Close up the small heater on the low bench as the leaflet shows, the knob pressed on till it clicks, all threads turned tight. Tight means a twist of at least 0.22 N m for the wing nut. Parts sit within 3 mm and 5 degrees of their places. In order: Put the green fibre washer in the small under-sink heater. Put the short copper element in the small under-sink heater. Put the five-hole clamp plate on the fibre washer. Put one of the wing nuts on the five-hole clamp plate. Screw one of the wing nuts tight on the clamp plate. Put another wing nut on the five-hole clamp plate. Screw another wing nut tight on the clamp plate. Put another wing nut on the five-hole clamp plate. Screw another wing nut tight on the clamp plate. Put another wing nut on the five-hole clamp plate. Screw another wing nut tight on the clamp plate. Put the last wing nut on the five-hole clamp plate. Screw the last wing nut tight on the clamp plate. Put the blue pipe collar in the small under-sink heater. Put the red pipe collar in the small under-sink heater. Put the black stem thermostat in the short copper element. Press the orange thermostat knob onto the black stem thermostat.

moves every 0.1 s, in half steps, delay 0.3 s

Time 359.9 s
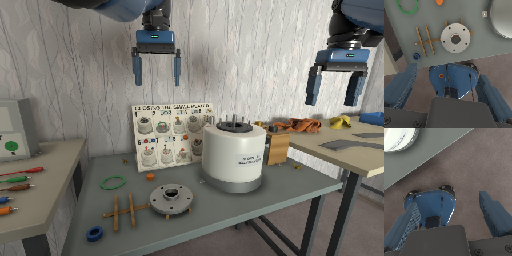C516 R585514368500600500600500502094e575479292 L471505378500600500600500502094e465470302

hold
B501499500
B503498502
R500500500 B505495503
B508493505
B511491506
B514489508
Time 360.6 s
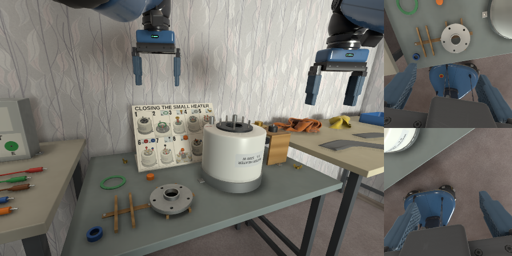C516 R585514369500600500600500502094e575479293 L471505378500600500600500502094e466470302

B516486509
B518484511
B521482512
B523481513
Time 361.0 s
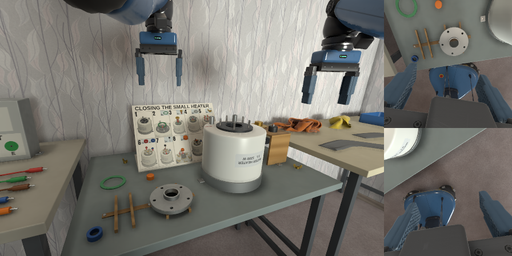C516 R587514377500600500600500505094e579479301 L473505383500600500600500505094e469470307

B525479515
B526478516
B528477516
B529476517
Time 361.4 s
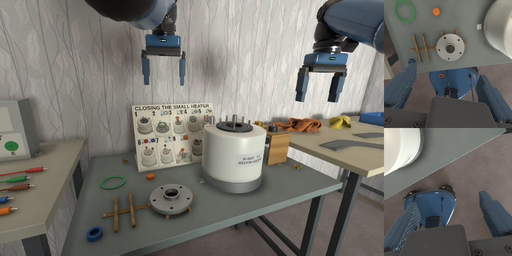C516 R589514388500600500600500508094e583479310 L474505391500600500600500508094e473470313

B531474518
B532473519
B533473519
B533473519
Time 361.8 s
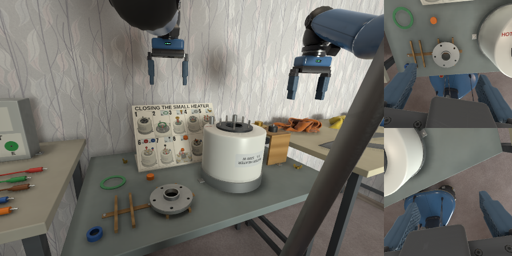C516 R590514407500600500599500514094e589479331 L476505403500600500599500514094e480470327

B533472519
B533471520
B533472520
L501498498 B533473519
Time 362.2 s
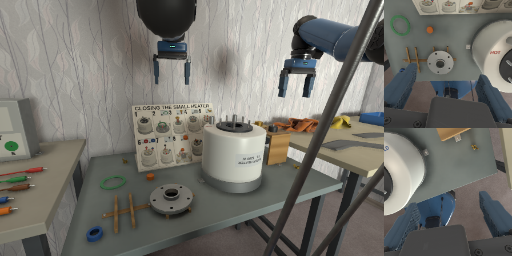C516 R591514424500600500598500520094e593479345 L477505414500600500598500519094e484470336

B533473519
B532473519
B531474518
B530475517
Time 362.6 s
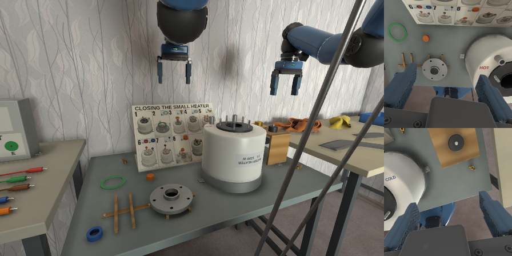C516 R591514444500600500597500525094e598479365 L478505427500600500597500525094e489470350

B529476516
B527477516
B525479515
B523481514
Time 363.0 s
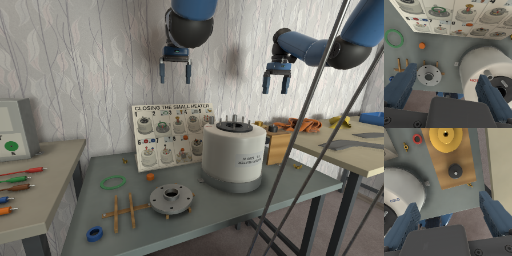C516 R589514462500600500595500531094e601479384 L478505439500600500595500531094e493470362

B521483512
B518484511
B516486509
B514488508
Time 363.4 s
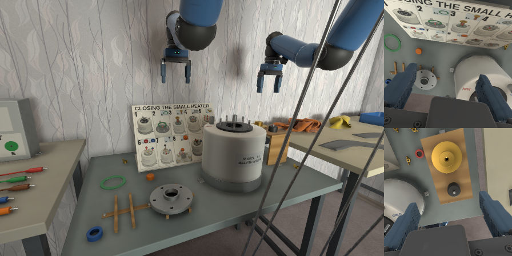C516 R588514476500600500594500535094e603479400 L477505448500600500594500535094e496470373

B512490507
B509492505
B506495503
B503497502
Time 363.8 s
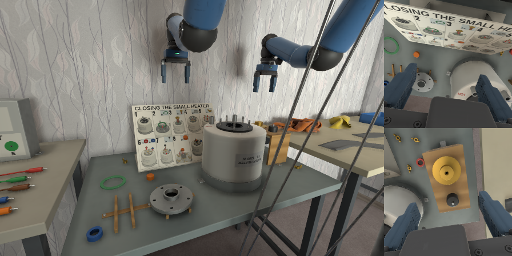C516 R586514485500600500593500538094e604479410 L476505454500600500593500538094e498470380

hold
hold
hold
hold
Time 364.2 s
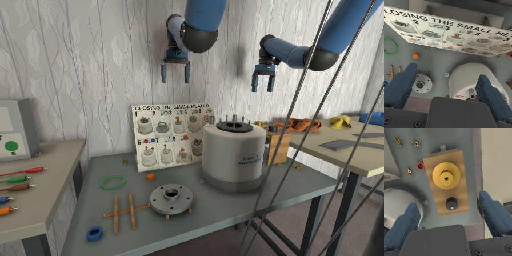C516 R586515489500600500592500539094e604479414 L476505456500600500592500539094e498470383

hold
L491516488500504500460
L477536471500510500460
L464556453500518500460
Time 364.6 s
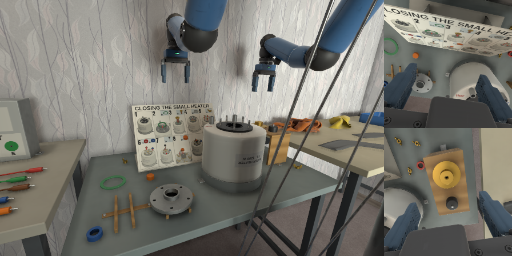C516 R586514488500600500592500539094e604479414 L476505455500600500592500539094e498470383

L454570438500522500500
L449580431500524500500
L449582431500524500460
L448582433500524500462
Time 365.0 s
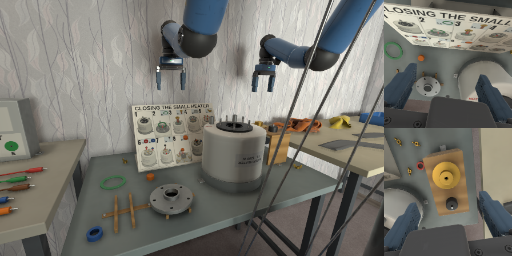C516 R586514488500600500592500539094e604479414 L470515448500600500596500529092e498474377

L450582434502524501500
L450582434501524503500
L449582431499524502500
L446582432500526500500
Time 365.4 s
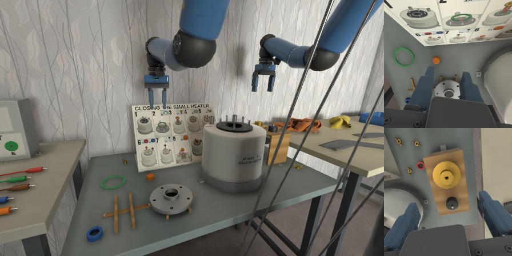C516 R586514488500600500592500539094e604479414 L458533433501600500599499511034e496481364

L447582430500526500500
L449582431499524502500
L448582433499524502500
L449578436502524501500
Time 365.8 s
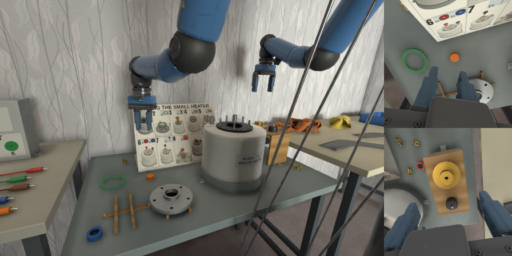C516 R586514488500600500592500539094e604479414 L445554415501600500599499489032e494485354

L453572440502522501500
L464556453499518502500
L476536469499512502500
L488516484
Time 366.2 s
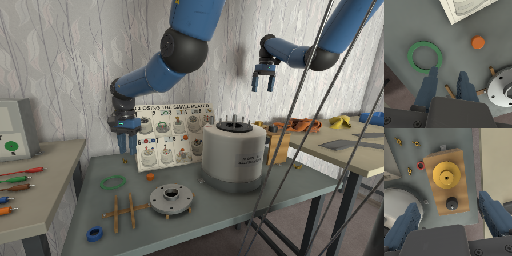C516 R586514488500600500592500539094e604479414 L435570402501600500596499473032e491485351

L497504496
hold
hold
R500500500
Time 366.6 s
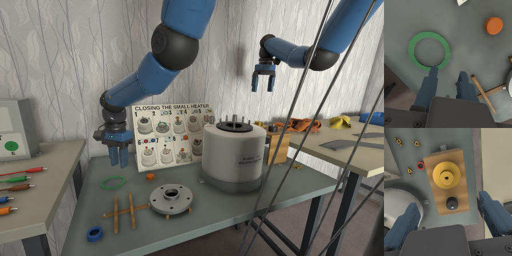C516 R586514488500600500592500539094e604479414 L431577397500600500594500466032e486483351

R500510500e500510500 L500508500e501512498
R500526500e500528500 L500526500e501528498
R501538498e500540500 L500538500e500540500
R500538500e500542500 L500538500e501542498
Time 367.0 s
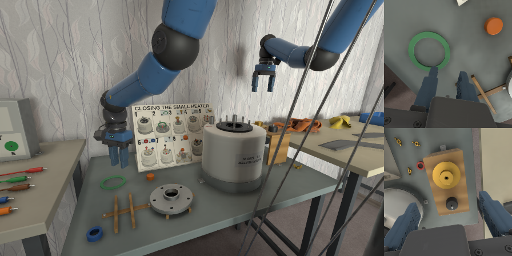C516 R586515488500600500592500539094e604479414 L431577397500600500594500466032e486483351

R500530500e500532500 L500530500e501534498
R500516500e500516500 L500516500e500518500
hold
hold
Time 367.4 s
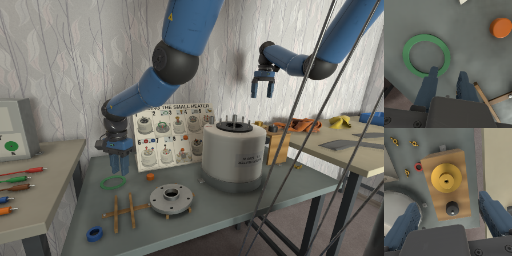C516 R586523488500600500592500539094e604486414 L431586397500600500594500466032e486491351

hold
hold
R500500500 L498520504
L497542505
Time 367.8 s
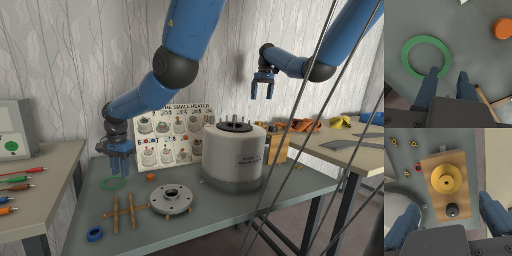C516 R586524488500600500592500539094e604488414 L431587397500600500594500466032e486493351

L498546504
L500538500
L500522500
hold
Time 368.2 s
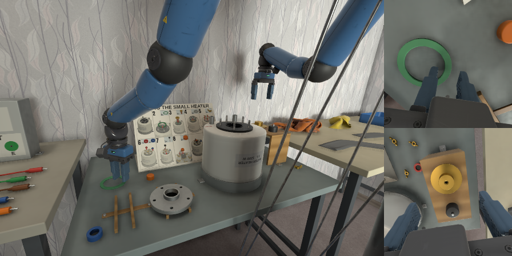C516 R586524488500600500592500539094e604488414 L431594397500600500594500466032e481489356

hold
L501498498500500500477
hold
hold
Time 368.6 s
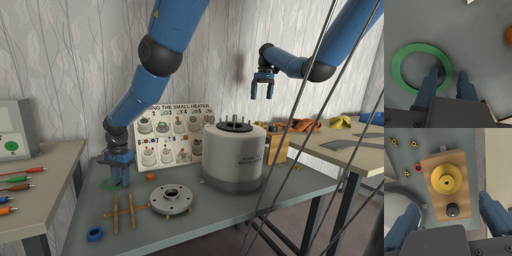C516 R586524488500600500592500539094e604488414 L430597397500600500594500466032e477486359

hold
hold
hold
hold
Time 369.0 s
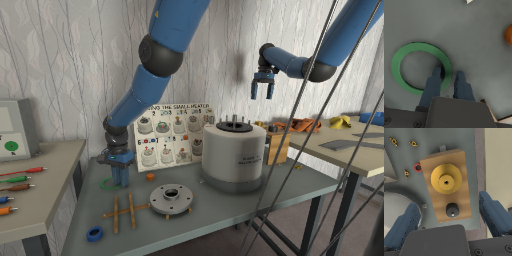C516 R586524488500600500592500539094e604488414 L430597397500600500594500466017e478486358

hold
R500494500 L501494498e501498498
R500482500e500482500 L500482500e501484498
R500468500e500468500 L500468500e500468500
R501462498e500462500 L500462500e500460500
R501468498e501466498 L501468498e500466500
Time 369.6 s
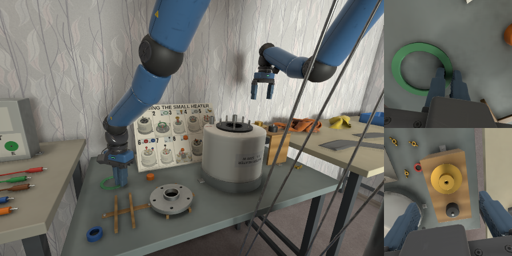C516 R586524488500600500592500539094e604488414 L431596397500600500594500466014e478486358

R501484498e501482498 L501482498e500480500
hold
hold
L499500502
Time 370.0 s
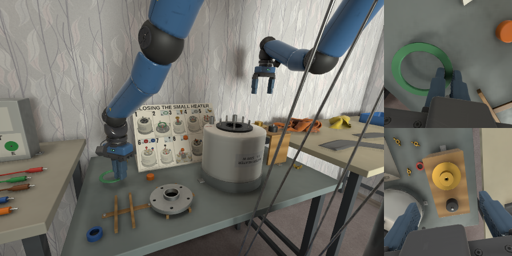C516 R586516488500600500592500539094e604481414 L431589397500600500594500466014e478479358

hold
R500498500500500500468
R499512497504494505500 L503482499
R500532496509486509500 L506460501
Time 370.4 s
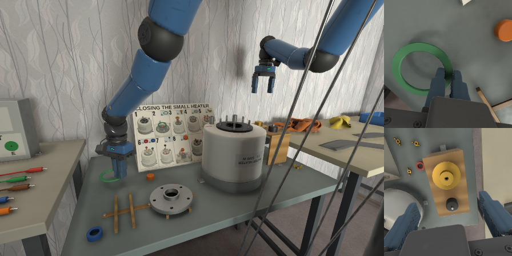C516 R586516488500600500592500539094e604480414 L431589397500600500594500466013e478478358

R501552494516478513500 L527448505500496500500
R502568492523472517500 L553444508500492500500
R502580492526468519500 L571440512500488500500
R500586491531464519500 L584434516500486500500
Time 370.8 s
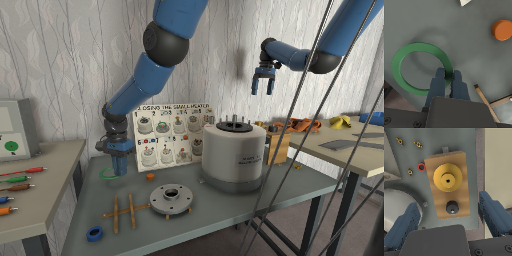C516 R585521488495600504589502545081e606483408 L432583398500600500594500467014e486484352

R500584491530466516500 L592432519500486500500
R498564495521480511500 L595432518501484498500
R499542497511492506500 L597432519501484498500
R498518499504496502500 L596432520501484498500
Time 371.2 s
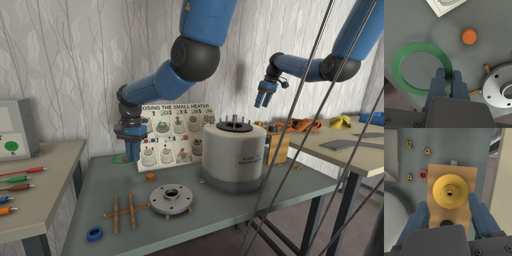C516 R586539486478595521574502567062e611489393 L448569401499600500597501475013e502490343

R500506500 L596432520501484498500
L597430519499484497500
L597430519499484497500
L597430519500484500500
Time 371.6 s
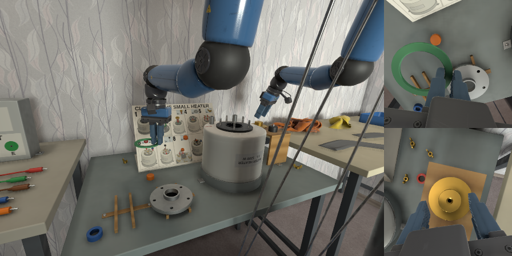C516 R585547485473593526569500572062e612490391 L469554405499600501599501487013e511492335

L597432519500486500500
L600438521499486497500
L604448523499488497500
L611464522501490498500
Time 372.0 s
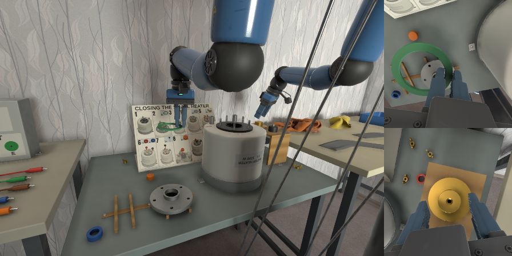C516 R585547485473593526569500572062e612490391 L490538409499600501600501499013e514493333

L616480525501494498500
L619496524
L617506523
L613510523
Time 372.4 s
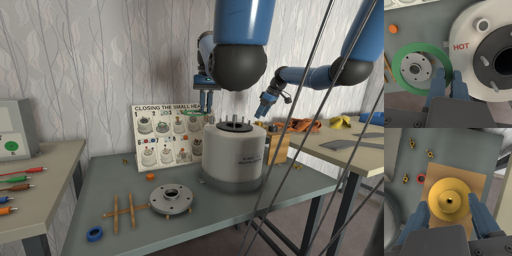C516 R585547485473593526569500572062e612490391 L511529413499600501600501507013e515492336

L602510522
L574512515
L541514509
L516508504
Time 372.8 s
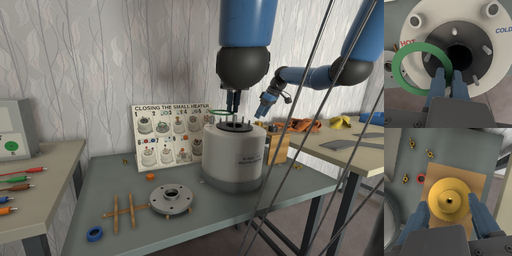C516 R585547485473593526569500572062e612490391 L539530419499600500600501508013e521491345

L504502500
hold
hold
L500514500
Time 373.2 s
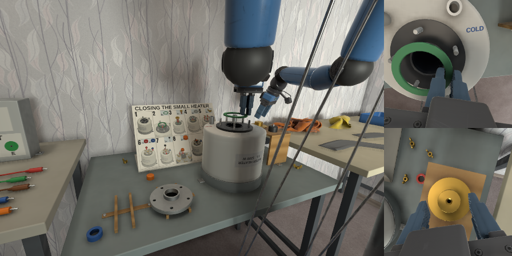C516 R585547486473593526569500572062e612490391 L547532421500600500600500508013e522491346

L499530502501500503500
L499536502
L500536500
L500528500
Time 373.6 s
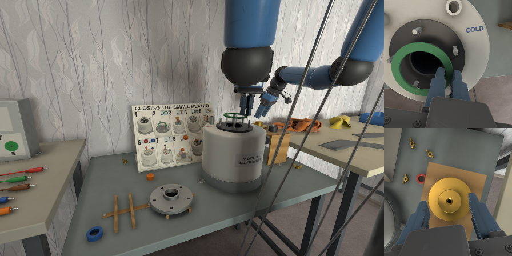C516 R585547485473593526569500572062e612490391 L547535421500600500600500508013e522491346

L500516500
L500508500
hold
hold
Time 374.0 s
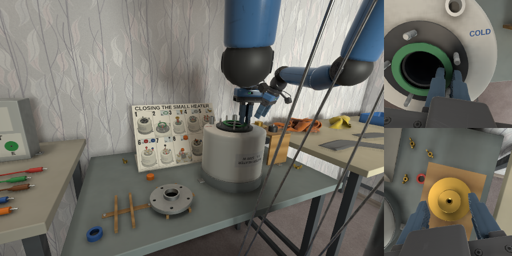C516 R585547485473593526569500572062e612490391 L547541421499600501600501508013e522491345

R500520500 L500500500500500500511
R500542500
R500548500
R500540500500500500469 L498496499
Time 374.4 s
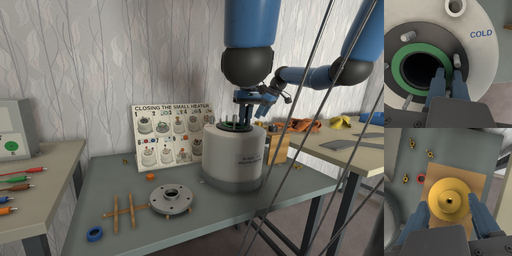C516 R585547485473593526569500572062e612490391 L547542421499600501600501508014e522491345

R500522500 L498480499
R500506500 L500464500
L500460500
L500464500
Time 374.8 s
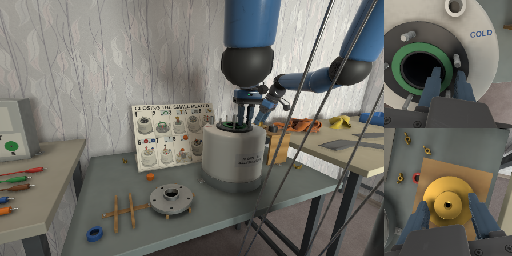C516 R585557486473593526569500572062e612490392 L546541421499600501600501508025e522491345

L500478500
hold
hold
hold
